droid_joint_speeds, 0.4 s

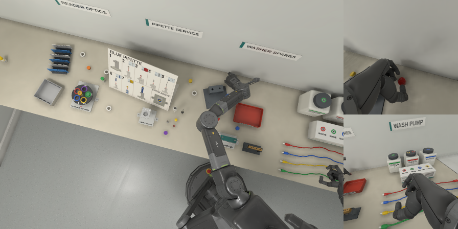R joints 80 59 -72 122 73 -46 73, 461 -86 201, -8 67 -74, 99 13 0, 28, tips 16 17 107, 16 77 108, 6 43 74, -10 40 66, -21 39 59. L joints 71 65 -80 72 43 -65 105, 555 591 13, 25 -4 -97, -19 -98 -1, 19, tips 17 -23 107, 17 -71 108, 6 -44 75, -10 -40 66, -22 -39 60. Torso joints 253. Base. Camera -66 517 1357, 13 13 -98, 74 -67 0

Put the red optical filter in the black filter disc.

[0.00, 0.00, 0.00, 0.00, 0.00, 0.00, 0.00, 0.71, 0.000, 0.000, 0.000, 0.000, 0.000, 0.000, 0.000, 0.000, 0.000, 0.000, 0.000, 0.000, 0.000, 0.000, 0.000, -0.06, -0.03, -0.01, -0.03, -0.05, 0.05, 0.06, 0.87, 0.001, -0.007, 0.000, 0.000, 0.015, 0.000, 0.000, 0.000, 0.000, 0.000, 0.000, 0.000, 0.000, 0.000, 0.000, 0.000, 0.000, 0.000, 0.000]
